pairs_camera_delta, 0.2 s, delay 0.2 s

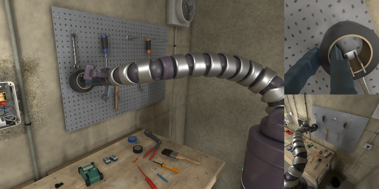R -275 -64 879, -72 5 69, -70 -8 -71, 22. Camera 595, 0 -97 -24

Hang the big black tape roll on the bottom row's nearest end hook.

position x=-8 y=+6 z=+10 rotation rx=+5.9 ry=-1.6 rz=+6.5 grip=-13
